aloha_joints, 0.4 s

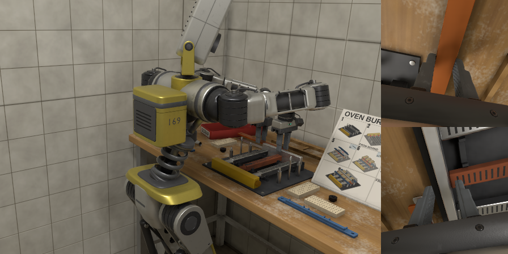R joints 96 18 -108 79 -81 76 -31, 497 -66 66, 0 0 -100, -100 0 0, 33. L joints 88 15 -104 57 -84 77 -49, 567 114 35, 0 0 -100, 100 0 0, 28. Torso joints 424. Base. Camera -728 -1010 602, 59 75 -29, 79 -61 3
[1.536, 0.270, -1.815, 0.994, -1.461, 1.341, -0.856, 0.25, 1.670, 0.314, -1.880, 1.383, -1.419, 1.320, -0.535, 0.30, 0.424, 0.000, 0.000, 0.000]

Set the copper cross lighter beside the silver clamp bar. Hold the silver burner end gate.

[1.538, 0.271, -1.814, 0.997, -1.460, 1.342, -0.854, 0.00, 1.640, 0.307, -1.892, 1.373, -1.440, 1.292, -0.534, 0.30, 0.425, 0.000, 0.000, 0.000]
